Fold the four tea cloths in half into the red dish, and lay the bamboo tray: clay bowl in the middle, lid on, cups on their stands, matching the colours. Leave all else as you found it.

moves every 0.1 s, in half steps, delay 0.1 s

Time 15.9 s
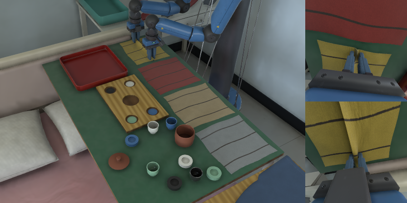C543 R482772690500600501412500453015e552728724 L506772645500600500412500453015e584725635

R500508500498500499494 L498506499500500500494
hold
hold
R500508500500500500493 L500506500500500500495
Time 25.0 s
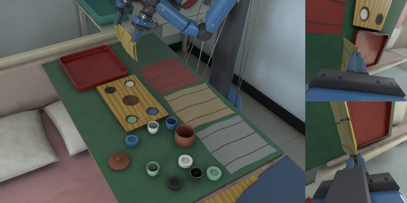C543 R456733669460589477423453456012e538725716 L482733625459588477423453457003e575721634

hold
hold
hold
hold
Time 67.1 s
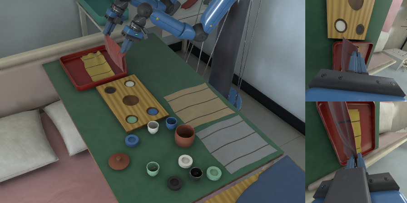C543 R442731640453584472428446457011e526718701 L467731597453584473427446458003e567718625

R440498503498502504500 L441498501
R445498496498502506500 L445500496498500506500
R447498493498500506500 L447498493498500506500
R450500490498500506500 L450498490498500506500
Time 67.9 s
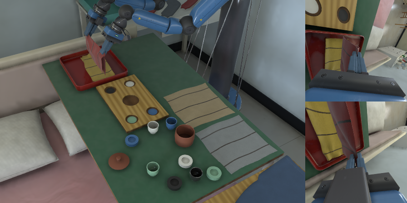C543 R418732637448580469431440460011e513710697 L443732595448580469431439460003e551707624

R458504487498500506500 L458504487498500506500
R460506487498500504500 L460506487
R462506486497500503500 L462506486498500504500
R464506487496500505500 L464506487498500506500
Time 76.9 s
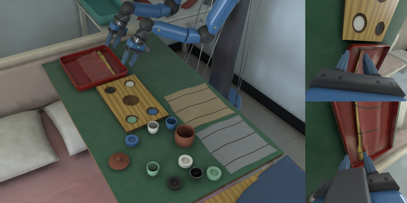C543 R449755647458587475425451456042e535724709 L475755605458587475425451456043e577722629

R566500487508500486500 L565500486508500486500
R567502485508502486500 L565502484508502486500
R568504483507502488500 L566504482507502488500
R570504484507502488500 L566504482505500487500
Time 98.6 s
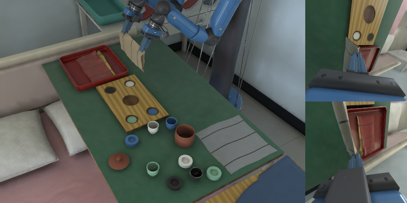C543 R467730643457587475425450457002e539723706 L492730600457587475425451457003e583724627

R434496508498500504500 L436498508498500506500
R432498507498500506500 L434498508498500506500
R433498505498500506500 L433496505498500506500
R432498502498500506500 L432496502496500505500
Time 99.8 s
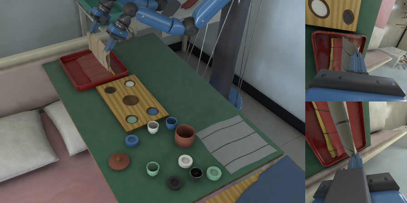C543 R422730640448580470431440459002e516712699 L448730598449580470431440460003e554709625

R446506480495500507500 L446508480498500506500
R449508481498500506500 L447510481498500506500
R451508482498500506500 L452508480497500507500
R456508482496500505500 L456508480
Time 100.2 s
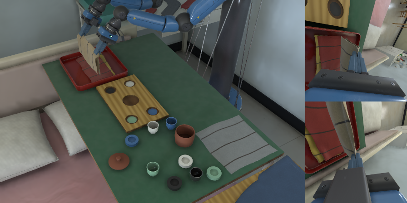C543 R410732636445577468433437461002e509707696 L435732593445577468433437461003e546702623

R460508481496500505500 L458508481496500505500
R462508482498500506500 L460508481496500505500
R466508484498500506500 L466510482498500506500
R470508483 L470506483
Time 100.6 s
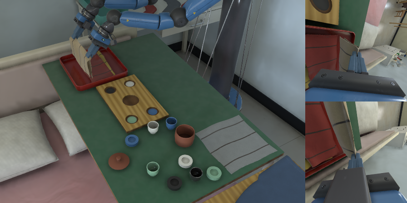C543 R401734632443575466436434462002e503700693 L426734589443575466435434462003e539694622

R474506485498500504500 L474506485498500504500
R479504487 L479504487
R490502494 L490502492
hold
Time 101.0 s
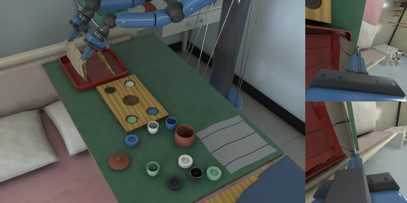C543 R395735629441573466437432463002e499695691 L421735586441573466437432463003e534687620

hold
hold
L500500500
hold
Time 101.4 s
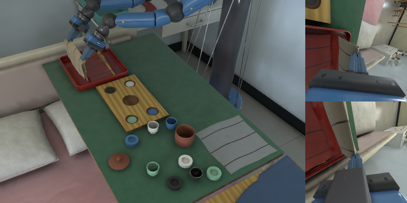C543 R396735629441573466437432463002e498694690 L421735586441573466437432463003e534686620

hold
R502498501
hold
hold
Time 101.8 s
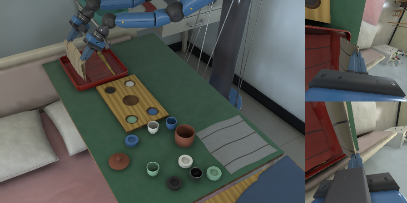C543 R396735629441573466437432463002e498694691 L421736586441573466437432463003e534686619

hold
hold
hold
hold
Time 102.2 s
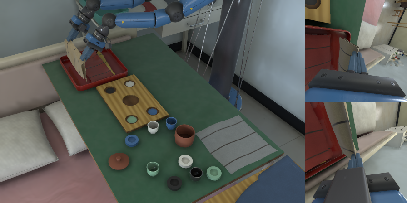C543 R396735629441573466437432463002e498694691 L421736586441573466437432463003e534686619

hold
hold
hold
hold
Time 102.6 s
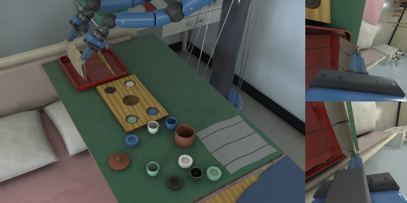C543 R396735629441573466437432463002e498694691 L421736586441573466437432463003e534686619

hold
hold
hold
R500512500 L502512501
R500524500 L502524501
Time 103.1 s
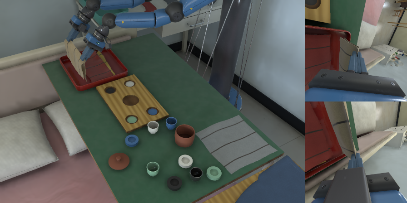C543 R396736629441573466437432463002e498694691 L421736586441573466437432463003e534686620

R501526503 L500526500
R501524503 L500522500
R502520501 L504520502
R506516502 L507516503
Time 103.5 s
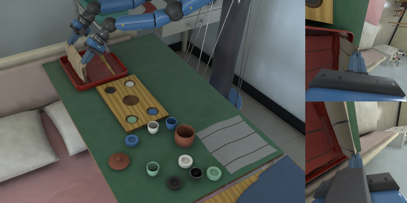C543 R396742629441573466437432463002e499694691 L421741586441573466437432463003e533685619

R516512509 L516514509
R526510515 L524510514
R529508518501500498500 L531508519501500498500
R531508519 L533508520
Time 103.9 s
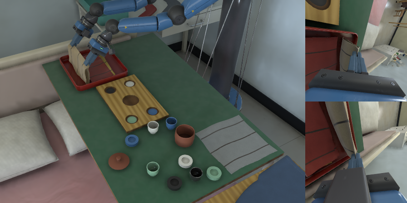C543 R400744631441574466437432463002e502699693 L425745588442574466436432463003e537691621

R531508519 L532510517
R530510517 L530510517
R528510516 L528510516
R528512516 L528512516
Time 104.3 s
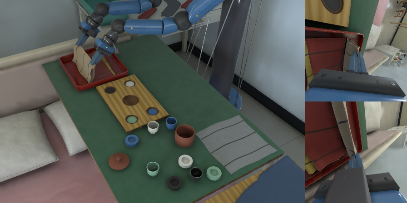C543 R406746635442574466436433463002e508706696 L432747593442574466436433463003e544700623

R528514516 L528514516
R526516515 L526516515501500498500
R524518514501500498500 L523518514
R523520514 L523520514
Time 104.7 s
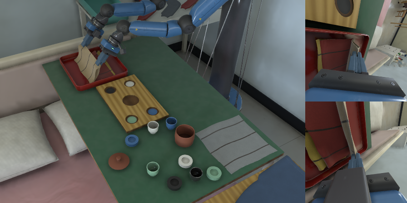C543 R412750639442574466436433462002e514711700 L437750596443575466436433462003e550706625

R521522513 L523522514
R521522513 L521524513
R519524512 L519524512
R517522511 L518522509
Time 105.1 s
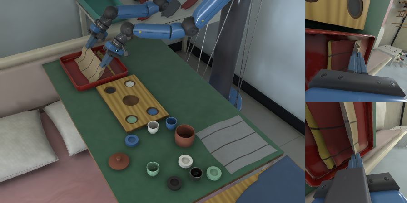C543 R417755641443575466435434462002e518715703 L442755599443575466435434462003e555710627

R516520509 L516520509
R514518508 L512518507501500498500
R512518507501500498500 L512516507
R510516506 L512516507
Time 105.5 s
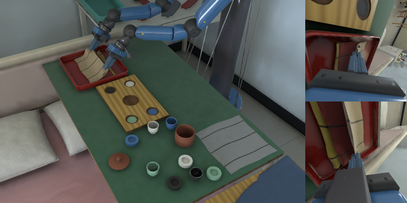C543 R420760643443575466435434462002e522717705 L445760601443575467435434462003e558712628

R508512506 L510514506
R508512506 L508512506
R507510505 L507510505
R505508504 L506508502
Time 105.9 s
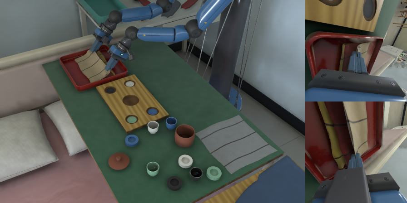C543 R422763645443575467435434462002e524718706 L447763602443575467435434462003e560714628

R504504502 L504506502
hold
hold
hold
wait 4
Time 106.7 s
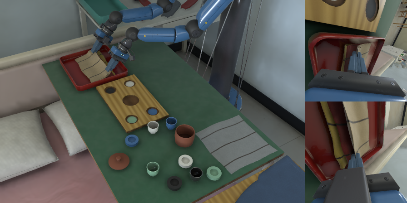C543 R423763645443575467435434462002e524719706 L448764602443575467435434462003e561714628

hold
R502496501500500500514 L500494500500500500514
R502492501500500500526 L502490501500500500526
R502490501 L504490502
R503490503 L506492502
R505492504 L504492502
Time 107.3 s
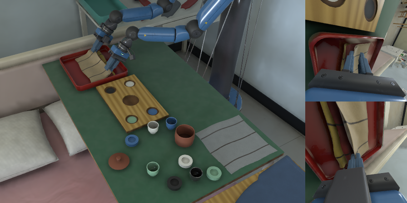C543 R423762645443575467435434462010e525719706 L448762602443575467435434462025e561714628

R506494502 L505494504
R507494503 L507494505
R508494506503500499500 L509492504501500498500
R510490506503500497500 L511490505503500497500
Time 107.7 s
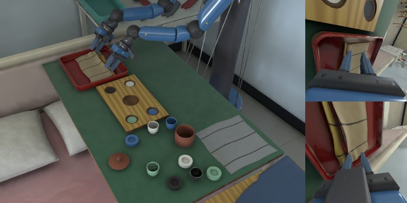C543 R424761646443575467435434462028e526719707 L449761603443575467435434462029e562715629

R512486507502500496503 L512486507503500497503
R516484509502500496500 L516484509502500496500
R518480509502500496504 L517480511502500496504
R520476510502500496500 L519476512502500496500
